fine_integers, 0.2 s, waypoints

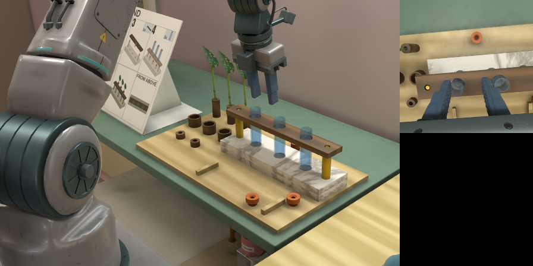R 631 199 162, 17 0 -99, -2 -100 0, 41. Camera -136 -553 624, 55 70 -45, 77 -64 -7
63085,19918,16239,31298,-273,2608,4096

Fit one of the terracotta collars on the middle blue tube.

67131,18138,13534,31377,-277,1612,4396
